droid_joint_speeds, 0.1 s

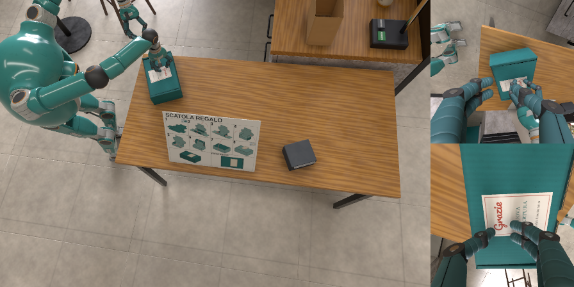R joints 119 19 -99 47 -64 79 36, 588 37 99, -1 1 -100, -98 -22 1, 24, tips 0 -20 145, 12 21 146, -12 21 146. L joints 118 79 -88 106 -61 63 44, 498 161 210, 11 -41 -90, 99 -3 13, 30, tips 0 24 145, 12 -23 146, -12 -23 146. Torso joints 438. Base. Camera 886 -874 1364, -5 34 -94, 99 -9 -8

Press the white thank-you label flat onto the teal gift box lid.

[0.00, 0.00, 0.00, 0.00, 0.00, 0.00, 0.00, 0.78, 0.000, -0.014, 0.006, 0.000, 0.000, 0.000, 0.000, 0.000, 0.000, 0.00, 0.00, 0.00, 0.00, 0.00, 0.00, 0.00, 0.76, 0.000, 0.000, 0.000, 0.000, 0.000, 0.000, 0.000, 0.000, 0.000, 0.000, 0.000, 0.000, 0.00]
